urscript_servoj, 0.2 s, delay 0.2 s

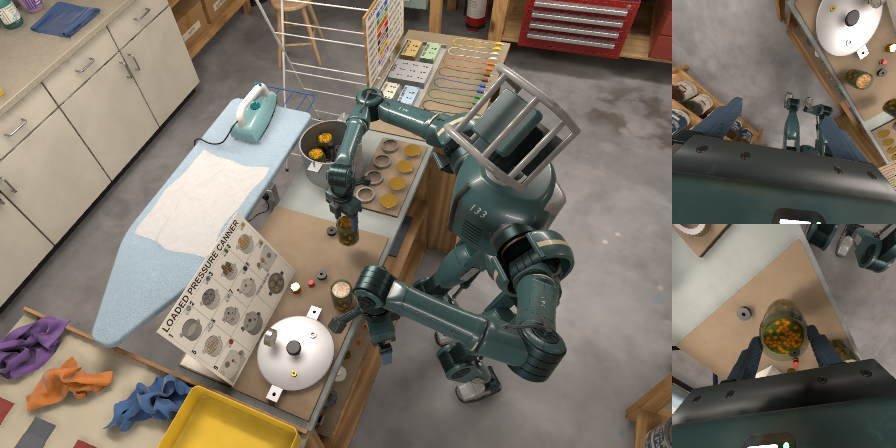R joints 89 54 -91 115 -91 88 30, 411 -213 182, 1 1 -100, -53 85 0, 63. L joints 138 49 -116 91 -60 102 -142, 441 288 422, -1 0 -100, 0 -100 0, 110. Torso joints 387. Base. Camera 527 724 1409, -5 -61 -79, -97 23 -11
servoj([1.5581, 0.9438, -1.5954, 2.0147, -1.5944, 1.5344, 0.5184]) # right
rq_move(110) # right
servoj([2.4149, 0.8614, -2.0263, 1.5832, -1.0393, 1.7850, -2.4856]) # left
rq_move(0) # left
set_torso([0.387])
set_base([0.000, 0.000, 0.0000])

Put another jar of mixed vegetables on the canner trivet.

servoj([1.5892, 1.2313, -1.5461, 2.0699, -1.5502, 1.6031, 0.3154]) # right
rq_move(129) # right
servoj([2.4160, 0.8623, -2.0263, 1.5851, -1.0397, 1.7852, -2.4849]) # left
set_base([0.000, 0.000, 0.0003])
